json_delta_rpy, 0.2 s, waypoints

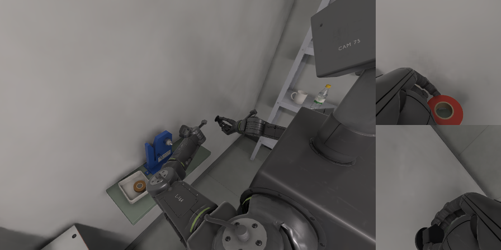R 424 -348 192, 100 0 0, 0 -34 -94, 23, tips 13 21 105, 19 56 105, 5 57 105, -9 36 47, -18 35 43. L 540 -246 106, 12 -70 -71, -99 -17 -1, 32, tips 13 -8 105, 13 -68 106, 5 -38 53, -8 -34 48, -18 -34 43. Base. Camera 115 325 715, 48 -62 -62, -75 -66 7

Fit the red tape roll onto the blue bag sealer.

{"right": {"position": {"x": -0.3, "y": 0.0, "z": 5.2}, "grip": 0.10, "thumb": {"thumb_x": 0.9, "thumb_y": 17.0, "thumb_z": -4.9}, "index": {"index_x": -0.3, "index_y": -9.0, "index_z": -2.4}, "middle": {"middle_x": -0.2, "middle_y": -7.7, "middle_z": -2.5}, "ring": {"ring_x": -0.3, "ring_y": -0.6, "ring_z": 0.5}, "little": {"little_x": 0.3, "little_y": 0.0, "little_z": 0.0}}, "left": {"position": {"x": 0.7, "y": -0.1, "z": 5.1}, "grip": 0.22, "thumb": {"thumb_x": 1.5, "thumb_y": -13.0, "thumb_z": -1.0}, "index": {"index_x": 0.9, "index_y": 12.0, "index_z": -1.1}, "middle": {"middle_x": 0.0, "middle_y": 0.0, "middle_z": -0.1}, "ring": {"ring_x": -0.1, "ring_y": -0.1, "ring_z": -0.1}, "little": {"little_x": 0.3, "little_y": 0.0, "little_z": -0.2}}}
